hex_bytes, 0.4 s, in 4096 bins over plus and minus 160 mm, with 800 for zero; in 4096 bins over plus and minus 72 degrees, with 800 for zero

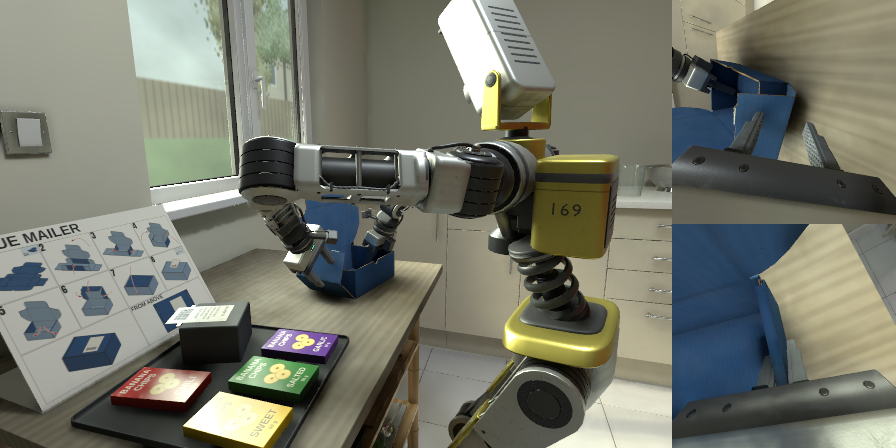R 93 376 1213, -33 91 25, 60 0 80, 10. L -38 309 949, 39 74 55, -43 67 -61, 56. Base. Camera 403, -1 20 98, 100 3 0

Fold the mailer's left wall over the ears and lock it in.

800800800800800800EBE78D55FA3A8457788827E8800800800
